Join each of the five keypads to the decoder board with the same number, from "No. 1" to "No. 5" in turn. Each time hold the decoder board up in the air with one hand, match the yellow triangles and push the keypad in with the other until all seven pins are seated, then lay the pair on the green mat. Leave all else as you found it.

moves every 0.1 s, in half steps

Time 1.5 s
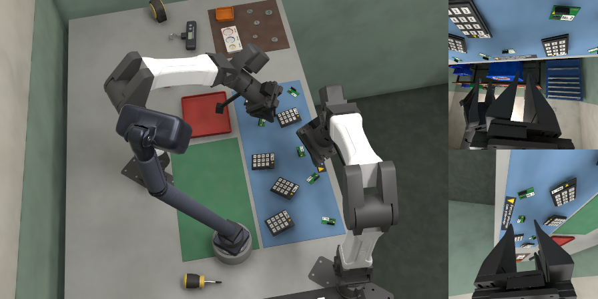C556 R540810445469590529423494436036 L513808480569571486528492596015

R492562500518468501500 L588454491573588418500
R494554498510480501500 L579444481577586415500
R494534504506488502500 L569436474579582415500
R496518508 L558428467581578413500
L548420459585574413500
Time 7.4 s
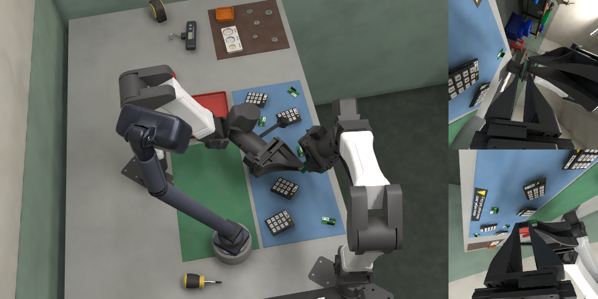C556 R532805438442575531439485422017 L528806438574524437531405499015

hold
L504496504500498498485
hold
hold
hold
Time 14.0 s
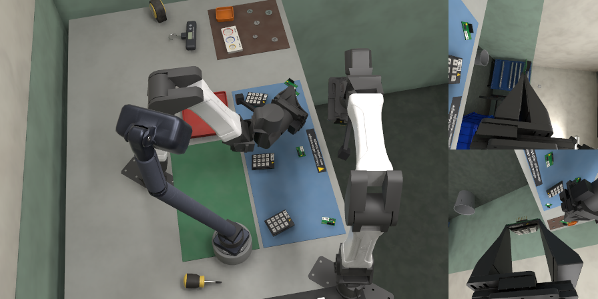C556 R557780459498585552401492508050 L525795496559512580514401505001

R534436596492606508500 L505506442504490494500
R473478618494588508500 L498500468
R423514627494574508500 L495498484
R391540625500560508500
R373554622506548508500 L496498498
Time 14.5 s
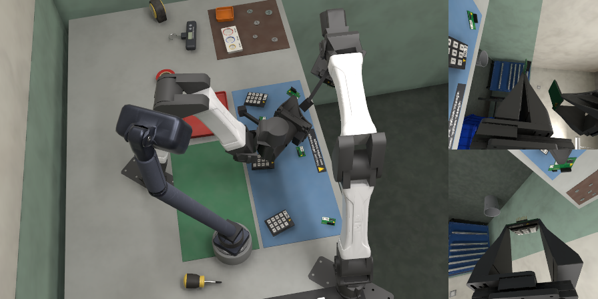C556 R547776484515585551413487548050 L525796490557511582513401504001

R376562600510536505500
R388566573508524504500
R420560541
R453542519504512500500
R480522507504508500500
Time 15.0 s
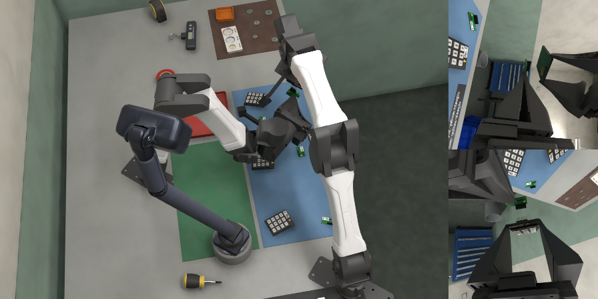C556 R529788494518585550419485556050 L525796490556510582513401504001

R494510504
R500498506
R500492508506504500500
hold
hold
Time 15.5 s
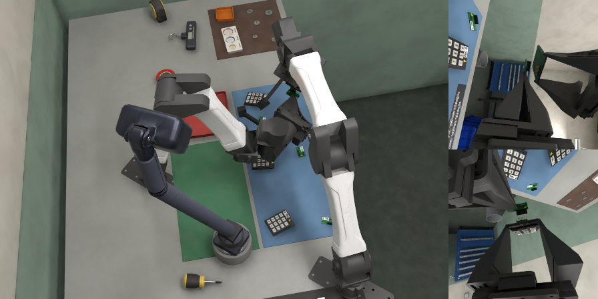C556 R528789494519585550419485557050 L525796490556510582513401504001

hold
R505496510506504502500
R505496516508504504500
R505496518508506506500
R503494520510504505500
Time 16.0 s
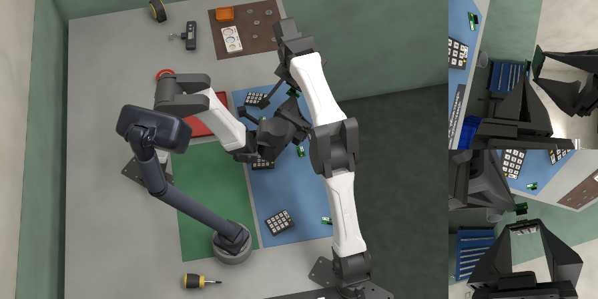C556 R529790495519584550420484558050 L525796490556510582513401504001

R501494516
R501496510
R498494508506502504500
R498494508
hold
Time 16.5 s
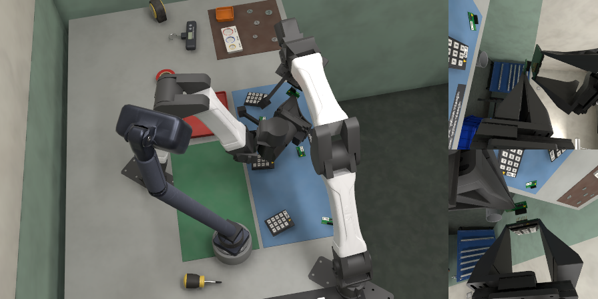C556 R530790496519584551420482558050 L525796490556510582513401504001

hold
R498492506504502504500
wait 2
R494492504
R490492503
R490492503504500506500
R492492502
hold
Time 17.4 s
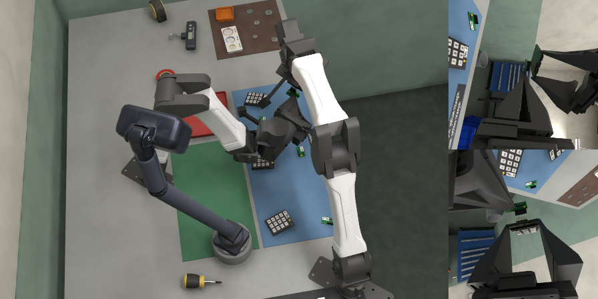C556 R529791495519584551421482558050 L525796490556510582513401504001

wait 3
R498492506504502502500
R500494506504502500500
R500496506
R500498506
R500498504
R500498504
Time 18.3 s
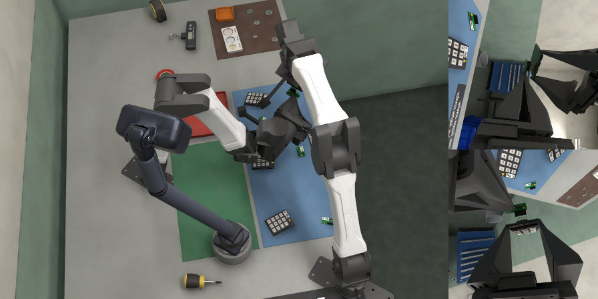C556 R529791495518584551421482558050 L525796490556510582512401504001

hold
hold
R497508488494500500500 L504482500504500492500
R494522472484496501500 L506468500505502488500
R492530460474494502500 L508456500507502484500
R489540449468492502500 L510446497507502480500
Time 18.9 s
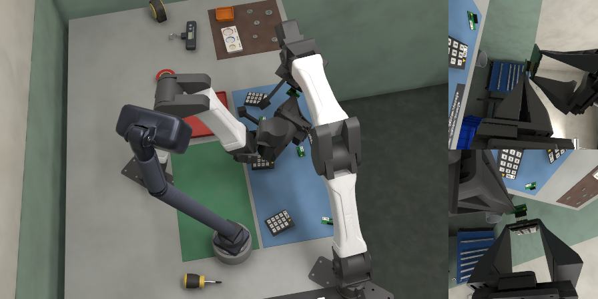C556 R529792495518584551420482557050 L525796490556510582511401504001

R488550441460490502500 L510436497507502476500
R486558437456490505500 L512428497508502471500
R484562437456490505500 L512424497508502469500
R482562437456490505500 L512420495
R482558439
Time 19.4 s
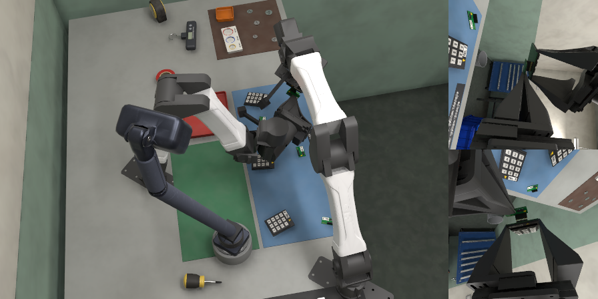C556 R528794495518587547420485558050 L525795489556509582511401504001

L512418495510502467500
L512420497510502469500
hold
L512418497
hold
R487542447470492506500 L512424497510502471500
R493522476488498505500 L506454498507502486500
R498500508508504504500 L500488500504500500500
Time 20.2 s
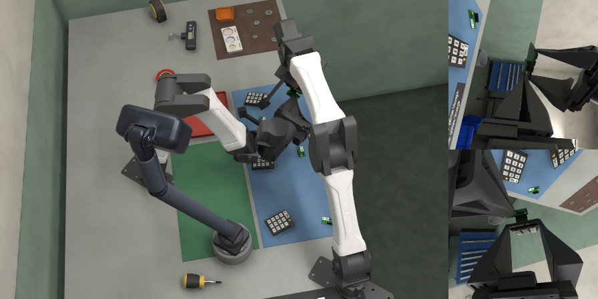C556 R528795494518587546420486558050 L525795489557510582510401505001

R503488516516506503500 L496504500502500506500
R507480516518506501500 L492514500501500510500
R507476518518506499500 L492518502501498512500
R507472520516504499500 L492516502
R505472518
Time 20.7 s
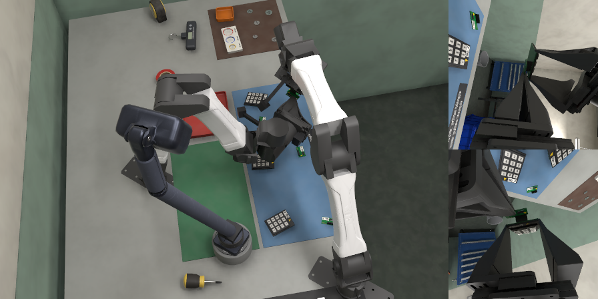C556 R529793495518585550421482558050 L525797489556511582513401505001

R505476516512502499500 L494512500
R500486508506502500500 L496504500502500504500
R498494502502500502500 L500496500502500502500
R498496500
L500496500
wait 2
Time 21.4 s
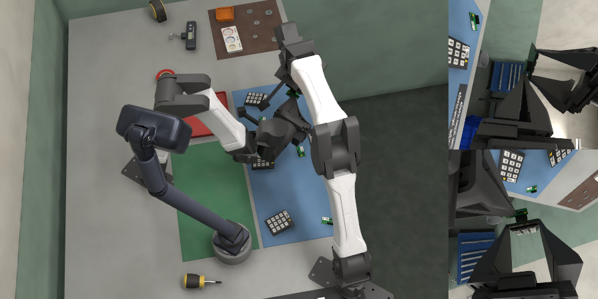C556 R529793495518585550421482558050 L525797489556511582513401504001

L500498500502500500514
hold
hold
hold
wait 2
R510494505500500498500
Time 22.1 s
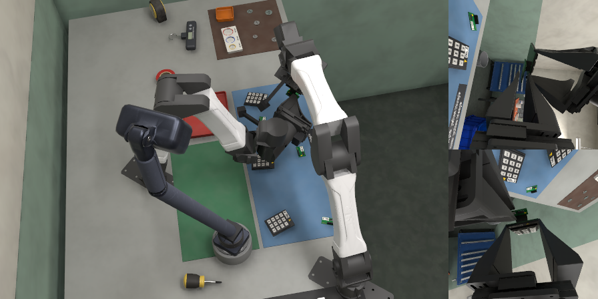C556 R529793495518585550421482558050 L525796489556510582513401504015

R527496514500502494500
R559486521503506488500 L494504494498500504500
R599472520505514480500 L483516485496502508500
R637450516510524471500 L467522492491504515500
R665428514518532469500 L449524515483504517500
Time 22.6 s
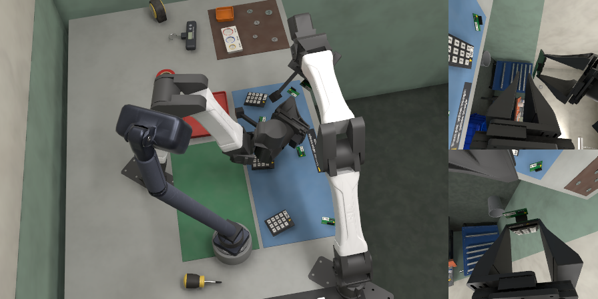C556 R542788500526580553424483563050 L523797488557513581516401505015

R680420501520536467500 L425522551475500518500
R688408487520538465500 L403522580469494516500
R687402479520540465500 L378532597463488516500
R683402471518540463500 L359544596457484517500
R656408467516534467500 L343558581451480515500
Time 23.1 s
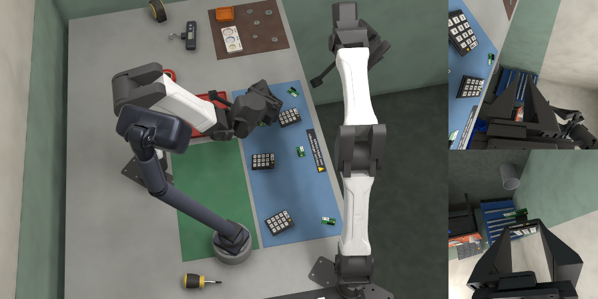C556 R574774497552568551439488579050 L502796506549527583517404521015

R616422469512524473500 L331572560447478511500
R543454485507504484500 L323588531438478510500
R455498513500482494500 L316604501430476508500
R382536531492462502500 L318606477420470501500
R336556540488452507500 L321598459411462491500
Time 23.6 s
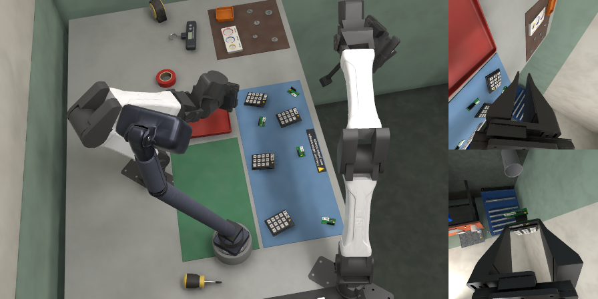C556 R575770495556564553437492577050 L469805515533551580507414551015

R320564535486448509500 L337568452405452478500
R315570527487448511500 L355522453404442466500
R313572515485448511500 L381474453407436451500
R312574503485448511500 L403438450412432441500
R315574493485448509500 L417418445420432437500
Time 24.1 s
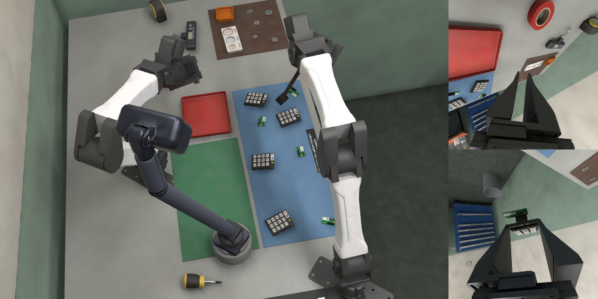C556 R540783498534572560416495554050 L442798516520574564461446574015

R317572481485448509500 L427404444432432434500
R318572473484448507500 L437404446448438439500
R319570463484448507500 L449412451463448448500
R321570451482448507500 L465432458474460459500
R326570436482448507500 L482456465480474471500
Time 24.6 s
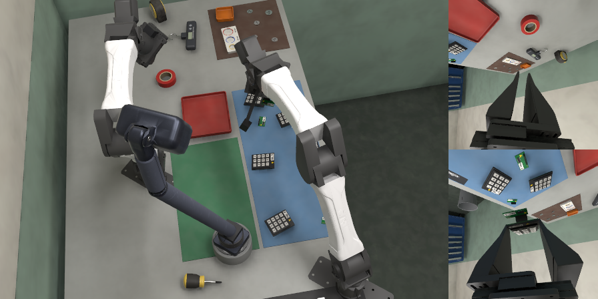C556 R507796491513580559404496526050 L428778514521579558423476560015

R329570424482448507500 L494476472485484479500
R336570412482448505500 L501490478
R338570407484450507500 L503496484491496490500
R342570405486450507500
R358572410488454507500
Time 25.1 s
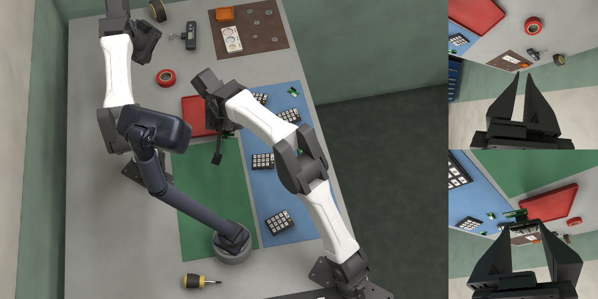C556 R477809473494586550400496496050 L427775512523580556419484557015

R379578417490460505500
R412580433492470502500
R451578455494482500500
R478564475496490498500
R493546490
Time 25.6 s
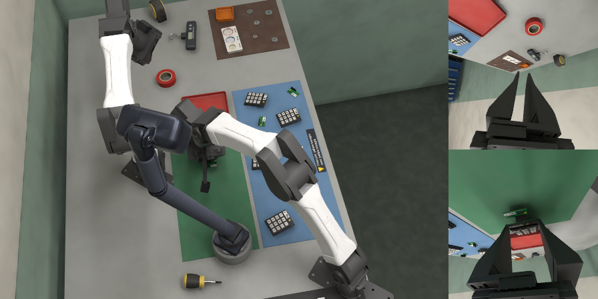C556 R465823461488590543402496481050 L427775511523580555419484557015

R496528500500496500500
R496514504500498502500
hold
hold
R494504504500498502515 L504500496498500498521
hold
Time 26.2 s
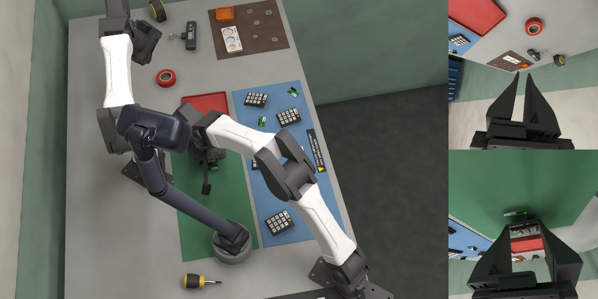C556 R466825461489590542402496481059 L427775511523580555419484557019

hold
hold
R492490500498500506500
R486470497495502510500
R473446518496508530500 L510502505500502498500
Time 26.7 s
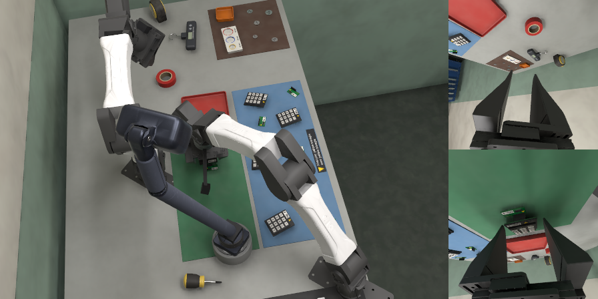C556 R465824461487590542402494481065 L427775511523580555420484557036

R455424555497516556500 L521504521502510500500
R466426596497526578500 L546512537502520502500
R488440637498536594500 L579524549500534502500
R523456657498538600500 L613536549496544502500
R558462659498538602500 L643550542492554502500
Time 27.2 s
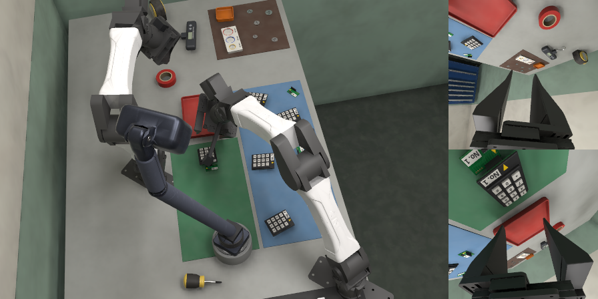C556 R468817480462581545410456502065 L440780516533582547432486572036

R583454649502532600500 L662560524490558505500
R602440636508526598500 L671566508488560505500
R617428615514520593500 L674568490488560507500
R632422592519514587500 L671570472490558507500
R644418566523508581500 L668570456492558506500
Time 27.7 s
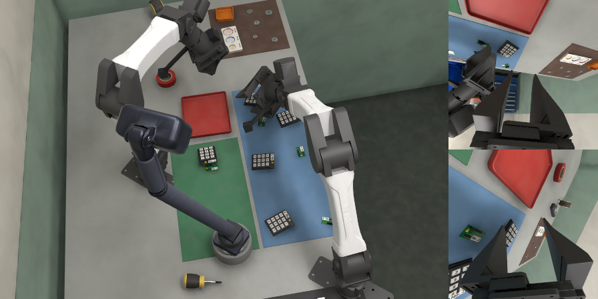C556 R495814503439555557444419518065 L472793514544587521469493595036

R653416543524504575500 L663568440494556506500
R658420521526500565500 L654574431496554504500
R660430501525500555500 L646580423498550504500
R651444487523500545500 L618588429498542504500
R633460476518500533500 L577594439498530504500
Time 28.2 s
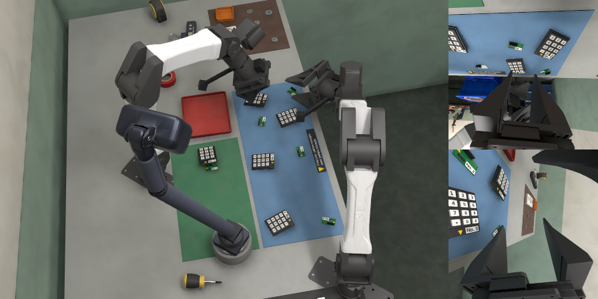C556 R525808507431530566473405514065 L497806500543590501502498600036

R599470476513500523500 L538586460498516504500
R563478478 L513566479498508504500
R535482484507496510500 L506542494
R517486489 L506524502502500500500
R508488492504496506500
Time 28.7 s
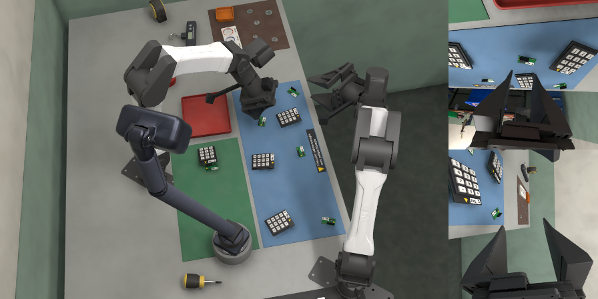C556 R539805504430520568482402510065 L500819493540592495510501599036

hold
hold
hold
hold
L510514507504500496500
